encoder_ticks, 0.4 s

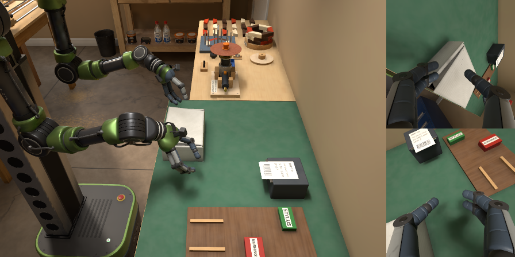R joints 11 0 112 40 -69 85, 613 -259 114, 64 -16 -75, -32 -94 -7, 45, tips 0 -32 146, 12 31 146, -12 30 147. L joints -2 -11 118 55 -46 122, 542 96 119, 53 -35 -78, 57 -54 62, 49, tips 0 35 145, 12 -31 147, -12 -30 146. Torso joints 677. Base. Camera 674 -935 813, -6 77 -64, 100 6 -3
2169,2054,3318,2503,1258,3011,45,0,-32,146,12,31,146,-12,30,147,2027,1921,3394,2671,1525,3437,49,0,35,145,12,-31,147,-12,-30,146,677,0,0,2048

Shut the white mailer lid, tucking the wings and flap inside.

2224,1985,3401,2697,1301,3289,46,0,-32,146,12,31,146,-12,30,146,2021,1919,3384,2675,1536,3429,38,0,30,145,12,-29,147,-12,-29,146,677,0,0,2048
